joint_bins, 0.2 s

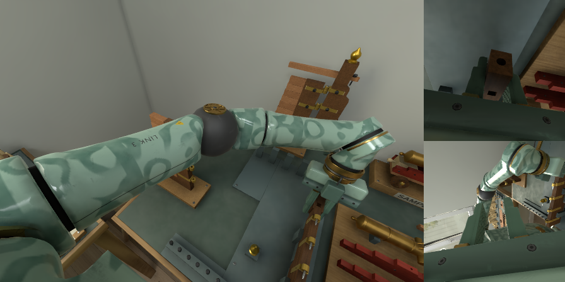R joints 102 71 -63 95 -60 92 2, 487 -258 387, 8 91 -40, 11 -41 -90, 26. L joints 91 -11 -90 54 -123 115 23, 471 -92 42, -31 2 -95, -7 -100 0, 22. Torso joints 238. Base. Camera 181 39 485, 62 34 -71, 48 -88 0

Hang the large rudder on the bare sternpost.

128 128 128 128 128 128 128 61 132 129 129 131 129 131 129 0 128 128 128 128
